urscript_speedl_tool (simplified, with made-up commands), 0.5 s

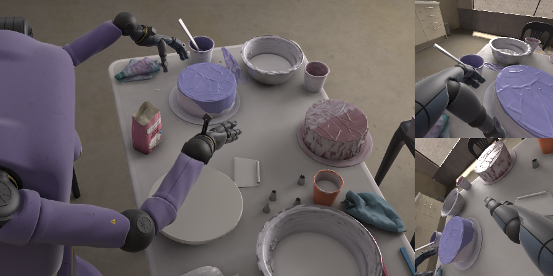R 52 1187 1186, -30 21 93, 84 53 15, 27, tips 51 88 64, 26 130 84, 7 130 84. L -55 1230 1495, 47 76 -45, -55 -15 -82, 83, tips 17 11 104, 26 -92 107, 7 -92 107. Camera 1326, 3 73 69, 100 -4 0

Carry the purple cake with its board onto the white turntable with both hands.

right: speedl(in_tool([0.002, 0.003, 0.002, 0.01, 0.05, 0.01]), a=5)
right: rq_move(173)
right: set_thumb([0.000, 0.000, 0.000])
right: set_index([0.000, 0.000, 0.000])
right: set_middle([0.000, 0.000, 0.000])
left: speedl(in_tool([-0.002, -0.006, 0.002, 0.02, 0.02, -0.02]), a=5)
left: rq_move(0)
left: set_thumb([0.000, 0.000, 0.000])
left: set_index([0.000, 0.000, 0.000])
left: set_middle([0.000, 0.000, 0.000])
